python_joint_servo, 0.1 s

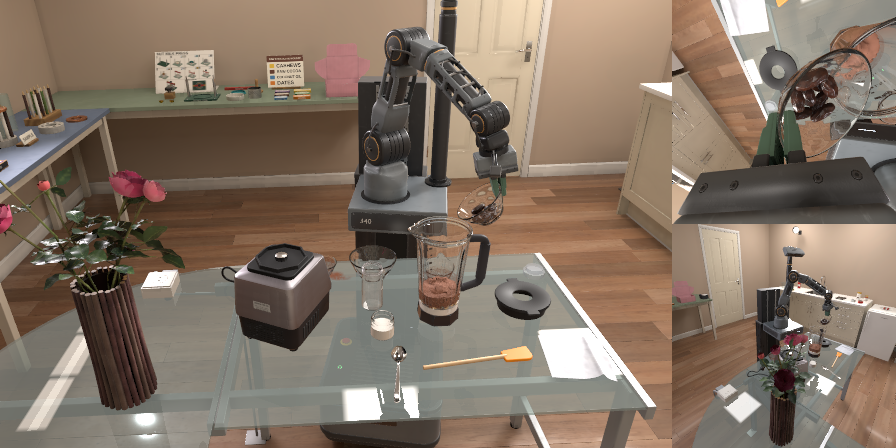R joints -43 9 110 13 54 28, 347 313 389, -3 22 -97, 12 -97 -22, 5. Torso joints 587. Base. Camera 1635 140 927, -88 -17 -45, -18 98 -3
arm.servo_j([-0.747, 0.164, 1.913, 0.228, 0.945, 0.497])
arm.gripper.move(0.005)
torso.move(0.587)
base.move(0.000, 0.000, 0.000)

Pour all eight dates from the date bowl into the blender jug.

arm.servo_j([-0.645, 0.088, 2.006, 0.430, 0.899, 0.273])
arm.gripper.move(0.000)
